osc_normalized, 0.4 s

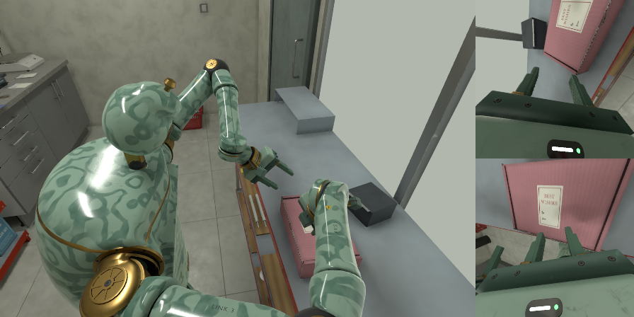R 525 -33 131, 10 41 -91, 23 -90 -38, 40. L 485 123 174, 74 -4 -67, -67 3 -74, 60. Base. Camera 265 -480 722, 11 80 -59, 99 -16 -4

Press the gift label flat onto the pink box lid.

[-0.174, -0.517, 0.222, 0.000, 0.000, 0.000, -0.09, 0.000, 0.000, 0.000, 0.000, 0.000, 0.000, -0.09, 0.000, 0.000, 0.000]
